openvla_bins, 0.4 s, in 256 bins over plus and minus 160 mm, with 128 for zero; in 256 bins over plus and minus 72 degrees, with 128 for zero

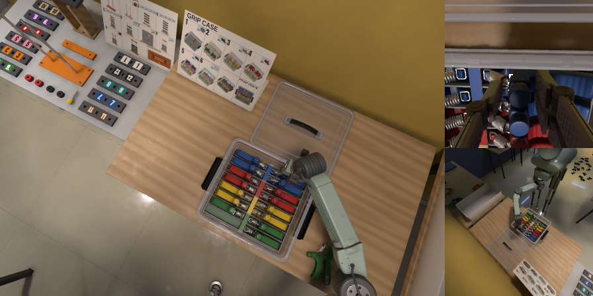R 262 109 992, -5 22 97, 89 45 -6, 36. Base. Camera 1090, 0 -24 -97

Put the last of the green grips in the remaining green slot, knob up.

131 134 95 129 130 134 77 128 128 128
